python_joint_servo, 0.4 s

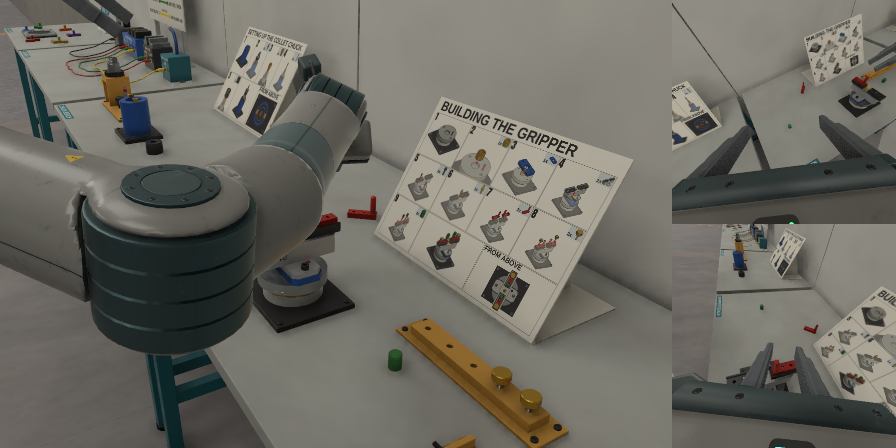R joints 77 60 -80 110 -72 40 -29, 635 -167 1024, 31 76 -57, 92 -38 0, 40. L joints 53 71 -8 144 -94 93 40, 480 330 1195, 71 -24 -66, -36 -93 -4, 128. Torso joints 701. Base. Camera 229 -941 1353, 45 78 -43, 87 -50 0
right.servo_j([1.350, 1.051, -1.395, 1.919, -1.264, 0.696, -0.510])
right.gripper.move(0.040)
left.servo_j([0.931, 1.235, -0.133, 2.515, -1.646, 1.625, 0.698])
left.gripper.move(0.128)
torso.move(0.701)
base.move(0.000, 0.000, 0.000)

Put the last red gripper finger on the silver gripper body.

right.servo_j([1.494, 0.777, -1.499, 1.870, -1.916, 0.737, 0.385])
right.gripper.move(0.099)
left.servo_j([0.932, 1.235, -0.133, 2.515, -1.646, 1.626, 0.699])
